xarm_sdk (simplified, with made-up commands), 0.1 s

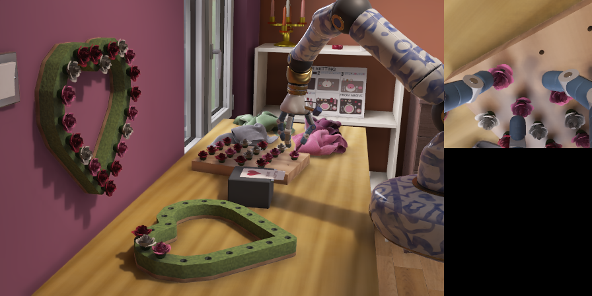R 454 -400 103, 6 -6 -100, 94 35 4, 55, tips 0 -35 146, 30 18 146, -31 18 146. Base. Camera 305 1253 529, 21 -94 -27, -97 -22 1
arm.set_servo_cartesian([453.6, -400.0, 103.1, 177.8, 4.3, 110.2])
arm.set_gripper_position(329)
arm.move_thumb(0.0, -35.5, 146.5)
arm.move_index(30.4, 17.6, 146.4)
arm.move_middle(-31.2, 17.7, 146.5)
base.move(0.0, 0.0, 0.0)

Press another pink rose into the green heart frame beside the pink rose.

arm.set_servo_cartesian([448.5, -422.6, 90.6, 177.6, 5.0, 108.7])
arm.set_gripper_position(331)
arm.move_thumb(0.0, -35.6, 146.4)
arm.move_index(30.4, 17.7, 146.3)
arm.move_middle(-31.3, 18.3, 146.4)
base.move(0.0, 0.1, 0.0)
